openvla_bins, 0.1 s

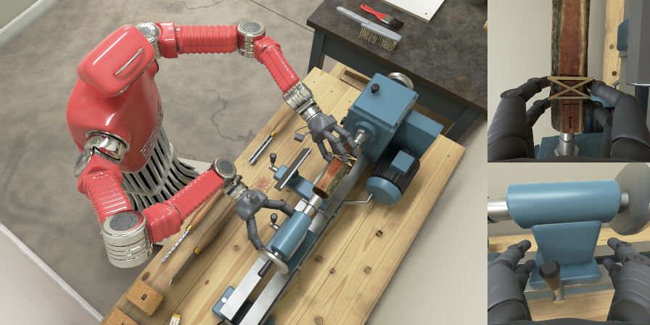R 101 198 1109, 71 71 -3, -68 67 -31, 116, tips 18 -65 147, 18 67 147, -18 65 147, -18 -65 147. L 290 -10 1134, 54 80 -27, -8 36 93, 43, tips 18 29 146, 18 -30 146, -18 -28 146, -18 27 145. Camera 1252, -3 -44 -90

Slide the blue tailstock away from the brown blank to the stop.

131 130 127 128 128 128 232 128 128 128 128 128 128 128 128 128 128 128 128 128 128 128 128 128 128 57 128 128 128 128 128 128 128 128 128 128 128 128
